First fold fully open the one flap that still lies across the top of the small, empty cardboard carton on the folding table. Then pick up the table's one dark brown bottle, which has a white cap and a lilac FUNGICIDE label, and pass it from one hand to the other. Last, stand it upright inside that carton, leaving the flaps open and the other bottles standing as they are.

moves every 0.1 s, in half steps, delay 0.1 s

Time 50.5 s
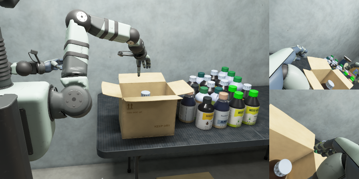C522 R511586529506598516537482591080t512490603i517588605m503589606r490590602e449520461 L422576512599508489489499401080t513531589i517390590m503389591r489389588e308585464

done
